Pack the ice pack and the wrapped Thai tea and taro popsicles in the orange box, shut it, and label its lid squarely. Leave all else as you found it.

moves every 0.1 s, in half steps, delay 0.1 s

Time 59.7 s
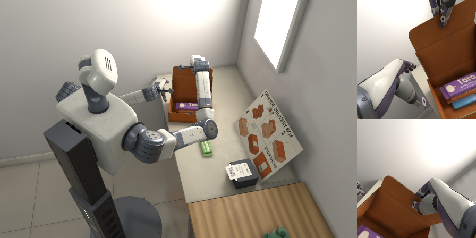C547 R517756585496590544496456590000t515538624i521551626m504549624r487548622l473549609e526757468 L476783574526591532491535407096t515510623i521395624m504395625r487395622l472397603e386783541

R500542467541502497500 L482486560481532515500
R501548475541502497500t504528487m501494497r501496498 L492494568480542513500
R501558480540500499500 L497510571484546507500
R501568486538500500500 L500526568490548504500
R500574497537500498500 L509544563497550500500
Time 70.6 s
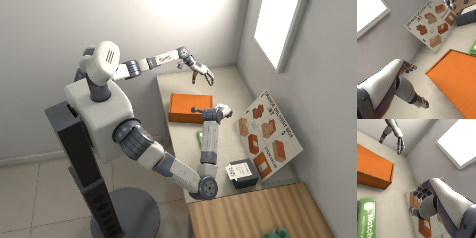C547 R553776508523596515546476586032t515523624i521570625m504570625r487570622l472572609e521767403 L533790599518598489408520532096t515510623i521398625m504395625r487395622l472397603e429752581

R531478392492530477500t501506499i500496500m500498500 L489492521500494497500
R518502390498532474500t500498500i500501500m501500500 L491490522502494496500
R505522388507532472500 L491492522502494496500
R492532395511526473500m500501500e440466383 L492494521500494497500
R482534405512518478500e442448388 L492494518499494499500
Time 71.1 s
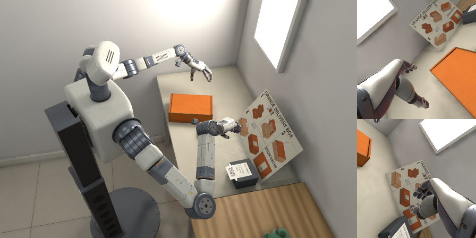C547 R559775478546589504562464570029t515525624i521569625m504569625r487570622l473572609e511760375 L530788605521597491407523527096t515510623i521398625m504395625r487395622l472397603e426752583

R479536416513514482500e437454406 L494494517500494497500
R473542421515516481500e426472424 L495494515500496497500
R472544425516516479500e416490439 L497496514500496497500
R470552432518520475500e390534461 L497496514
R468564439518526470500e363578488 L494496514500496500500
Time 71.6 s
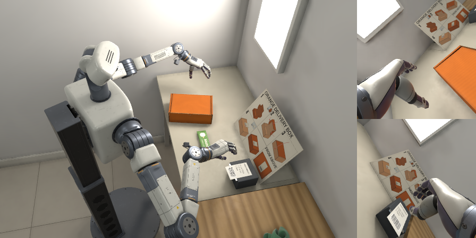C547 R553784457563577509562443555031t515524624i521569625m504570625r487570622l473572609e489755356 L529786609524597492406525523096t515510623i521398625m504395625r487395622l472397603e424752584

R470574456518532467500e358604523 L494494514500496500500
R474580478517534468500e374608555 L495496515500496497500
R487576498514528474500e414590566 L498496515500496497500
R504564510508518482500 L498498513
R511542509505508490500 L500498508500498500500
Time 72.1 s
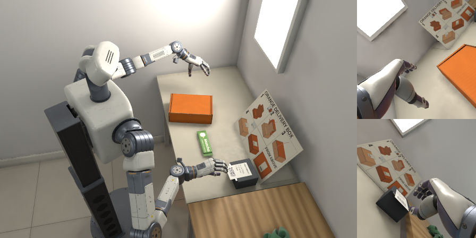C547 R548802449583556500554421529031t515524624i521569625m504570625r487570622l473572609e462779368 L528785613526596492406527520096t515510623i521398625m504395625r487395622l472397603e423751585

hold
hold
hold
hold
hold
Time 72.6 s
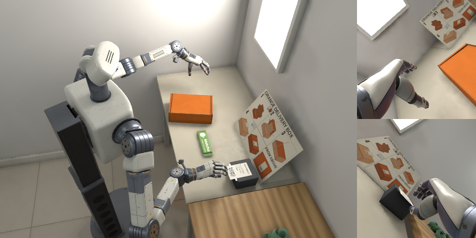C547 R549806450584554499553419527031t515524624i521569625m504570625r487570622l473572609e462780369 L528785614526596493406527519096t515510623i521398625m504395625r487395622l472397603e423751585

hold
R499500501
hold
hold
R514506503500500497500t500501500i500498500m500498500r500497500l500498500
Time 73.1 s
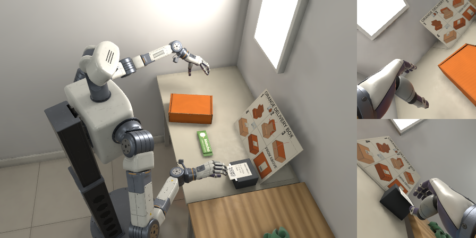C547 R549806450584554499553419527031t515524624i521569625m504570625r487570622l473572609e462780370 L528785614526596493406527519096t515510623i521398625m504395625r487395622l472397603e423751585

R527512505500500494500t500504500i500495500m500495500r500494500l500495500
R532514508r500494500
R531514510502500496500i500495500m500495500r500494500l500495500
R529514508503500494500t500503500i500495500m500495500r500494500l500495500
R525512507500500494500i500495500m500495500r500494500l500495500
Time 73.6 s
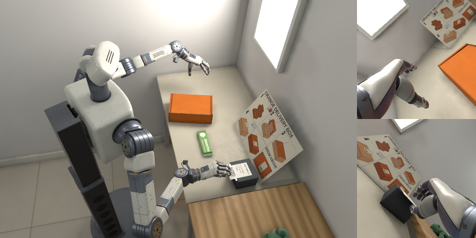C547 R557809452586550499549417526020t515528624i521563625m504563625r487561622l473565609e466783374 L528785614526596493406527519096t515510623i521398625m504395625r487395622l472397603e423751585

R517506503t500503500i500495500m500495500r500494500l500494500
Rt500503500i500495500m500495500r500494500l500495500
Rt500504500i500495500m500495500r500494499l500494500
Rt500504500i500495500m500495500l500494500
Rt500504500i500496500m500495500r500497500l500495500
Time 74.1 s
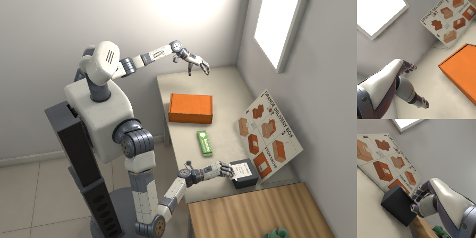C547 R559810453587549499548416526009t515533624i521556626m504556625r487553622l473557610e467784375 L528785614526596493406527519096t515510623i521398625m504395625r487395622l472397603e423751585

Rt500504501i500500499m500495500
Rt500504500m500497500
Rt500505500
Rt500507499
Ri500501500
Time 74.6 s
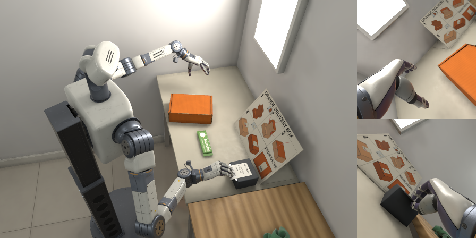C547 R558810453587549499548416527003t515536625i521556625m504552626r487551622l473553610e467784375 L528785614526596493406527519096t515510623i521398625m504395625r487395622l472397603e423751585

Rt500505498i500498499m500496498r500498500l500497500 L500500500
R499494499t501510496i499494498m501494497
R496486498t502516494i499491497m501492496
R487474498i499491497
R480460496
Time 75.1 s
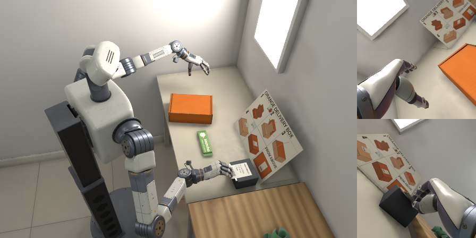C547 R558808452587549499548416526000t515541624i521555625m504552626r487549622l473551610e467783374 L528785614526596493405527519096t515510623i521398625m504395625r487395622l472397603e423751585

R473446495t501509497i500494498r500499500
R475438493t500507497i500495498m500494497
R475432493e495480474
R473428498e498480477
R468434513499496499500m501496498e499490490
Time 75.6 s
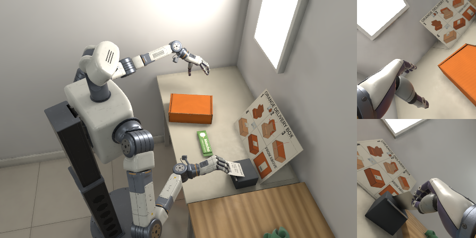C547 R551792451587549499548416527000t516541623i521554624m504550625r487548622l473550610e464778368 L528785614526596493406527519096t515510623i521398625m504395625r487395622l472397603e423751585

R463446537497492500500e500506506
R458458566494488503500e506522527
R454468589491482503500e510534546
R454472600490480504500t500509497e512542560
R452474604488480505500t500510496i500495498m500495497e516546570
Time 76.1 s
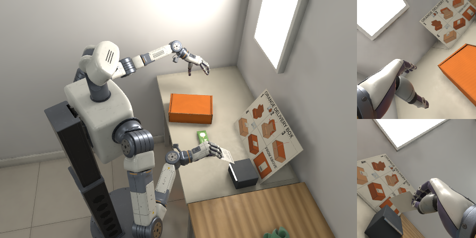C547 R540780467586551506546419536000t516541623i521554624m504550625r487548622l473550610e466785377 L528785614526596493406527519096t515510623i521398625m504395625r487395622l472397603e423751585

R455470605490478507500t500512496i500494498m500494497e521544579
R458468607491478508500t500513495i499493497e525540589
R462466606490476510500e532534596
R465464606490474510500e540528602
R469462608490472512500e550518606
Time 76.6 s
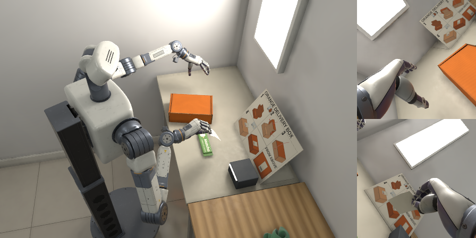C547 R529771496580558517543426553000t516542623i520554624m504550625r487548622l473550610e473795402 L528785614526596493406527519096t515510623i521398625m504395625r487395622l472397603e423751585

R475464608490468515500e556506607 L500500500
R481466608490464515500e564494599
R486470608492458515500e575482589
R496482605495454515500e578470564
R502494599498452513500e579464538
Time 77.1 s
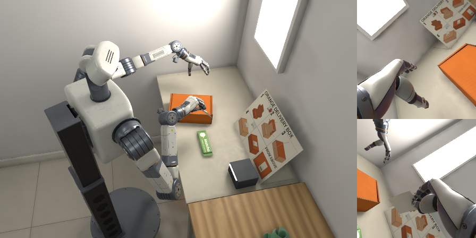C547 R523763526563569534531437571000t515542623i520554624m504550625r487548622l473550610e491793427 L528785614526596493406527519096t515510623i521398625m504395625r487395622l472397603e423751585

R508508597502450511500e576460517
R508524594510450510500
R502540593515452508500
R497552590520460504500
R493558580521468502500t499512496l500499500
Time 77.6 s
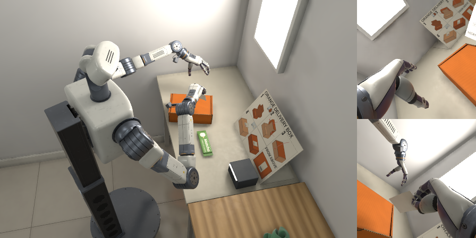C547 R522768553537570561502434575000t515542623i520554624m504550625r487548622l473550610e506784431 L528785614526596493406527519096t515510623i521398625m504395625r487395622l472397603e423751585

R491558561518476502500
R493552539514486501500
R498542521508494500500
R498524507t499509497i500494498
R500510500t499506498i501495499
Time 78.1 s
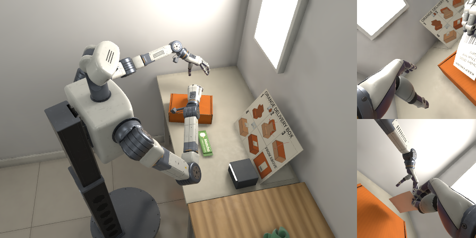C547 R520780566527562574491425566000t515542624i520554624m504550626r487548622l473550610e506784434 L528785614526596493406527519096t515510623i521398625m504395625r487395622l472397603e423751585

R501502499500500500500
Ri500495498m501495497
R501502501499498499500t498507497
R501514504499496493500
R503524506499492487500
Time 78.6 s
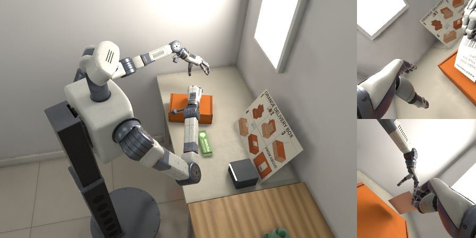C547 R520781567527562574489426566000t515541624i521554625m504550625r487548622l473550610e507783434 L528785614526596493406527519096t515510623i521398625m504395625r487395622l472397603e423751585

R504530507501490486500
R504530507499490487500
R500530503499494493500
R499530496
R498528489
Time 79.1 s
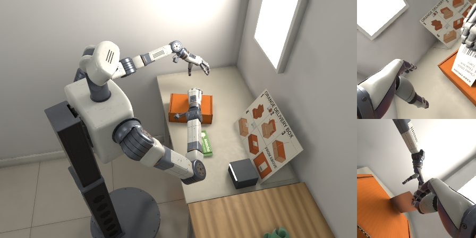C547 R520789568527560576477428565000t515541624i521554624m504550625r487548622l473550610e511780434 L528785614526596493406527519096t515510623i521398625m504395625r487395622l472397603e423751585

R499526484
R501526483
R499528484
R498528486
R498526486
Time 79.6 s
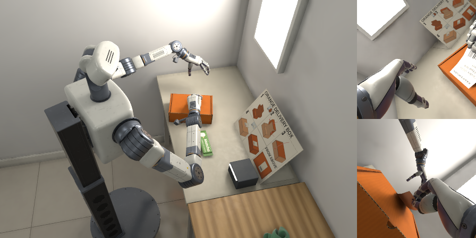C547 R520797563527559576477428565000t515541624i521554624m504550625r487548622l473550610e508783430 L528785614526596493406527519096t515510623i521398625m504395625r487395622l472397603e423751585

R501526486
R499528487
R500518492
R500506497
hold
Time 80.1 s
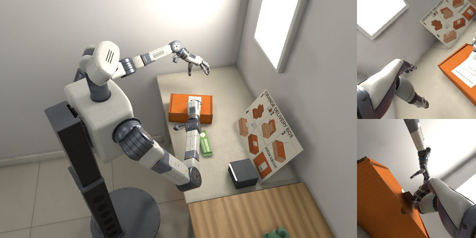C547 R520802561527559576477428565000t515541624i521554625m504550625r487548622l473549610e507784428 L528785614526596493406527519096t515510623i521398625m504395625r487395622l472397603e423751585

hold
hold
hold
hold
R499498499
hold
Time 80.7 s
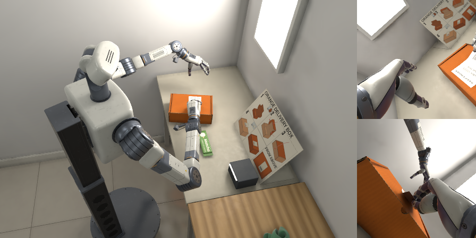C547 R520802561527559576477428565000t515541624i521554624m504550625r487548622l473549610e507784428 L528785614526596493406527519096t515510623i521398625m504395625r487395622l472397603e423751585

hold
hold
R500498503487500504500t499504499i500498499m500498499
R501496504474500510500t501500500i500499500m500499500
R503494506468502513500t500498500i500502500m500502500r500502500l500502500
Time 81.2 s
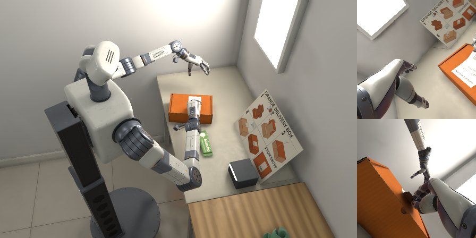C547 R520802561526565572479431570000t515541624i521554624m504550625r487548622l473549610e511781429 L528785614526596493406527519096t515510623i521398625m504395625r487395622l472397603e423751585

R501496507468502513500t500496500i500504500m500504500r500505500l500504500
R500498508467500512500t499489500i500512500m500513500r499516500l500513500
R501500510467500512500t499480500i500516501m500516500r500519500l499520500
R502500511468500513500t500479500i500511501r501514500l500515500
R502502511468502513500t499483499i500505500m500510500r501509500l501508500
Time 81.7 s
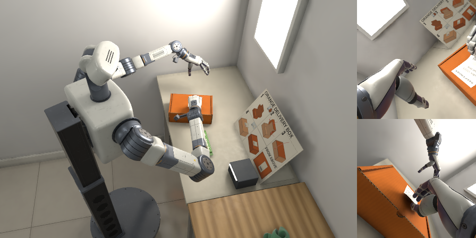C547 R520803563518585549487453587025t516526624i521568625m504564625r487565622l472566610e523767437 L528785614526596493406527519096t515510623i521398625m504395625r487395622l472397603e423751585

R502502511468502513500t499489499i500501500r500505500l500506500
R502504511468500513500i500501500
R502504511470500512500t499495500
R502504511469500510500t499498501
R500502503471500507500t500501501
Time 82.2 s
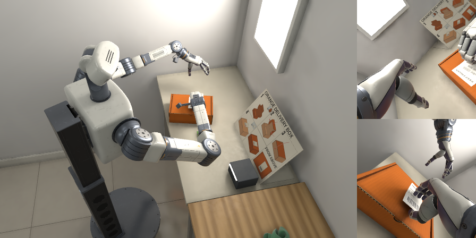C547 R520804565507597522492478597042t514514623i521571625m504571625r487572622l473574610e527756450 L528785614526596493406527519096t515510623i521398625m504395625r487395622l472397603e423751585

R497496491476500503500t500503501
R496494481473500503500t501507501
R497492476469500502500t500507500
R494486464463500502500t500505500
R490484457459500503500
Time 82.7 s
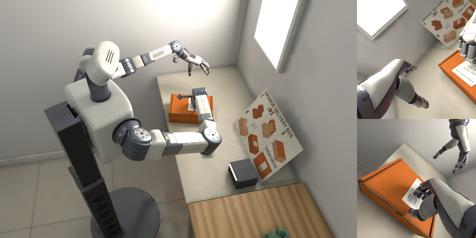C547 R519803559504600495492505600036t515520624i521571625m504572625r487572622l473574610e528748457 L528785614526596493406527519096t515510623i521398625m504395625r487395622l472397603e423751585

R494488470472500502500
Rt500501500
hold
R500500500
hold
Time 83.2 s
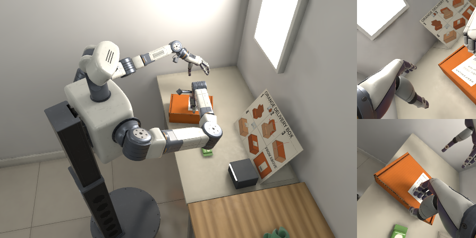C547 R518801554502598479492521597034t515522624i521571625m504572625r487572622l472574610e529745459 L528785614526596493406527519096t515510623i521398625m504395625r487395622l472397603e423751585

R500506497
R502512493
R502516490
R502516493
R501510513
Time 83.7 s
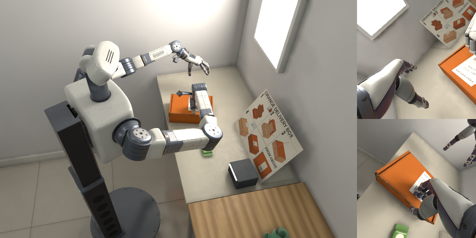C547 R518804552502598479492521597034t515522624i521571625m504572625r487572622l472574610e529747457 L528785614526596493406527519096t515510623i521398625m504395625r487395622l472397603e423751585

R503502535
R502498550
R504500551
R502500550
R504500548
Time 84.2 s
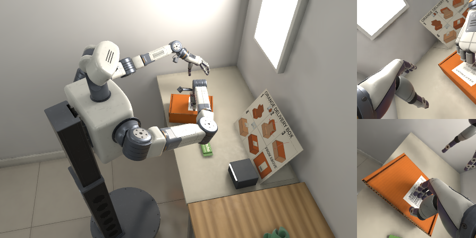C547 R519804564502598479492521597034t515522624i521570625m504571625r487572622l473574610e523746469 L528785614526596493406527519096t515510623i521398625m504395625r487395622l472397603e423751585

R502500550
R502500550e467476553
R503500547e468470551
R504498543e466476545
R502482531i500502500
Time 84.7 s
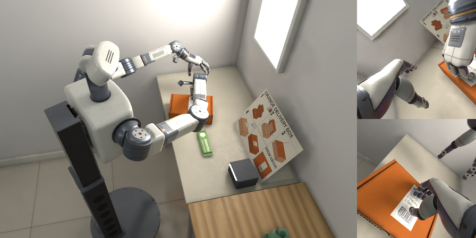C547 R520804576502598479492521597033t515522624i521570625m504571625r487572622l473574610e514740483 L528785614526596493406527519096t515510623i521398625m504395625r487395622l472397603e423751585

R502464517
R507448499503500500500e522470491
R513440479507500502500
R529444449513502502500i500499500
R541454424518502502500
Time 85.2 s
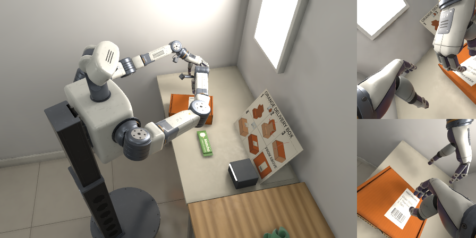C547 R523791574502599484492516598034t515522624i521572625m504571625r487572622l473574610e522734476 L528785614526596492406527519096t515510623i521398625m504395625r487395622l472397603e423751585

R543462414524504499500
R536468415524508497500e564504378
R525472430519512494500e545496398
R517476448513512493500e528492427
R507488472506506495500e513498461
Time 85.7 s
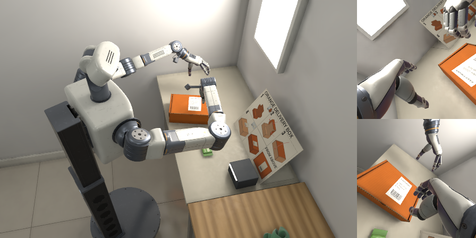C547 R531782554506600503500497600034t515522624i521571625m504571625r487572622l473574610e537735447 L528785613526596493406527519096t515510623i521398625m504395625r487395622l472397603e423751585

R503498492501502499500e503500486
hold
hold
hold
hold
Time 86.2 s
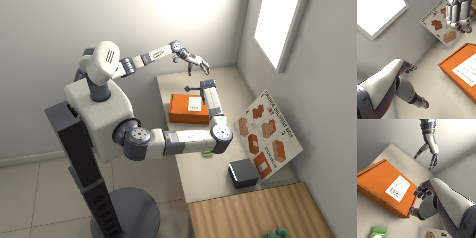C547 R532782553507600503501497600034t515522624i521571625m504571625r487572622l473574610e537735446 L528785614526596493406527519096t515510623i521398625m504395625r487395622l472397603e423751585

hold
hold
hold
hold
hold
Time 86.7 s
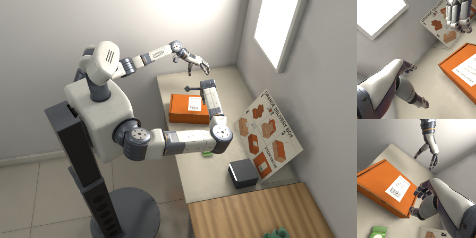C547 R532782553507600503501497600034t515522624i521571625m504571625r487572622l473574610e537735446 L528785614526596493406527519096t515510623i521398625m504395625r487395622l472397603e423751585

done
